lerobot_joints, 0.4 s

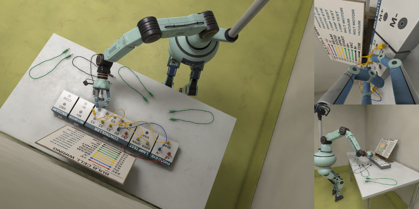R joints 64 61 79 104 67 69, 454 -539 109, 95 0 -30, -26 50 -83, 32, tips 0 28 103, 19 11 147, -19 11 146. Torso joints 269. Base. Camera 871 -331 1531, -31 8 -95, -9 99 11
{"j1.pos": 64.5, "j2.pos": 61.1, "j3.pos": 79.1, "j4.pos": 104.4, "j5.pos": 66.7, "j6.pos": 68.7, "grip.pos": 23, "thumb_x.pos": 0.0, "thumb_y.pos": 28.1, "thumb_z.pos": 102.8, "index_x.pos": 19.1, "index_y.pos": 11.2, "index_z.pos": 146.8, "middle_x.pos": -19.3, "middle_y.pos": 11.1, "middle_z.pos": 146.3, "t1.pos": 269.2, "forward.pos": 0.0, "left.pos": 0.0, "turn_left.pos": 0.0}

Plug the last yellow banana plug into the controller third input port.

{"j1.pos": 69.3, "j2.pos": 56.3, "j3.pos": 85.6, "j4.pos": 101.1, "j5.pos": 70.1, "j6.pos": 67.6, "grip.pos": 23, "thumb_x.pos": 0.0, "thumb_y.pos": 28.1, "thumb_z.pos": 102.7, "index_x.pos": 19.5, "index_y.pos": 11.5, "index_z.pos": 146.0, "middle_x.pos": -19.5, "middle_y.pos": 11.1, "middle_z.pos": 146.2, "t1.pos": 269.2, "forward.pos": 0.0, "left.pos": -0.1, "turn_left.pos": 0.0}
